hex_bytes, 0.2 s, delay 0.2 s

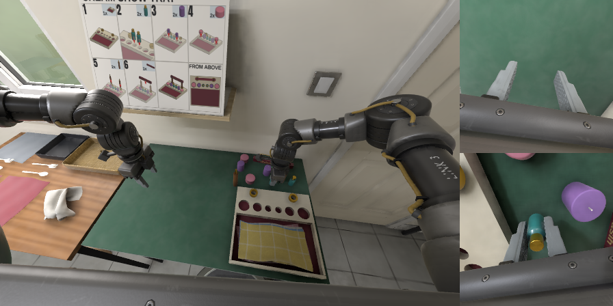R 201 625 378, 0 100 0, 15 0 99, 24. L -303 491 312, 0 100 0, 15 0 99, 55. Base. Head 3 49. Camera 1443, 0 75 66, 100 0 0

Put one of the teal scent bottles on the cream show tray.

8067D7755800800800FFF8008008008008008007FA800800800800800
